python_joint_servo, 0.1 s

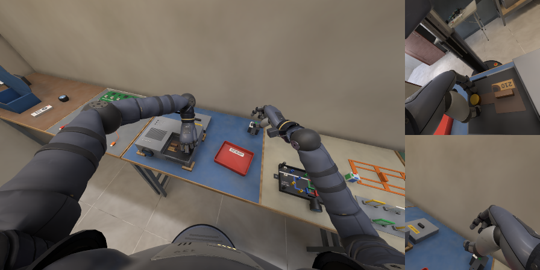R joints 14 37 -13 121 30 -47 34, 574 -186 223, 49 41 -77, 84 2 55, 16, tips 15 25 125, 15 68 126, 6 44 75, -10 40 66, -22 39 59. L joints 81 18 -102 63 117 -97 -132, 497 111 81, 0 -1 -100, 100 8 0, 30, tips 15 -24 125, 24 -69 125, 6 -69 125, -10 -40 66, -21 -39 60. Torso joints 775. Base. Head 4 50. Camera 127 5 632, 64 5 -77, 7 -100 0
right.servo_j([0.244, 0.644, -0.233, 2.116, 0.532, -0.821, 0.594])
right.gripper.move(0.016)
right.move_thumb(0.015, 0.025, 0.125)
right.move_index(0.015, 0.068, 0.126)
right.move_middle(0.006, 0.044, 0.075)
right.move_ring(-0.010, 0.040, 0.066)
right.move_little(-0.022, 0.039, 0.059)
left.servo_j([1.410, 0.311, -1.788, 1.105, 2.050, -1.688, -2.305])
left.gripper.move(0.030)
left.move_thumb(0.015, -0.024, 0.125)
left.move_index(0.024, -0.069, 0.125)
left.move_middle(0.006, -0.069, 0.125)
left.move_ring(-0.010, -0.040, 0.066)
left.move_little(-0.021, -0.039, 0.060)
torso.move(0.775)
base.move(0.000, 0.000, 0.000)
head.move(0.073, 0.876)

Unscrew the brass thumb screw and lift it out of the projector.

right.servo_j([0.244, 0.643, -0.233, 2.117, 0.531, -0.823, 0.595])
right.move_index(0.016, 0.068, 0.126)
right.move_little(-0.021, 0.039, 0.059)
left.servo_j([1.446, 0.219, -1.860, 1.118, 1.907, -1.802, -2.647])
left.move_ring(-0.010, -0.040, 0.065)
